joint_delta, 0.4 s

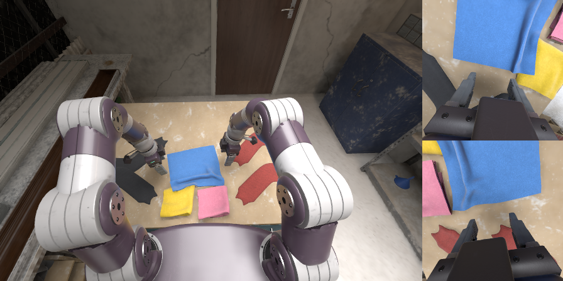R joints -11 29 40 74 16 38 -101, 471 -69 898, -4 16 -99, 98 17 -1, 66. L joints 10 15 47 89 21 30 -101, 422 215 908, 3 -18 -98, -96 -29 2, 66. Torso joints 730. Base. Head 0 52. Camera 17 0 1599, 62 0 -79, 0 -100 0

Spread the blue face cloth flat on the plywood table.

R405588464435388499658500 L388584474466356454721500 B500500500
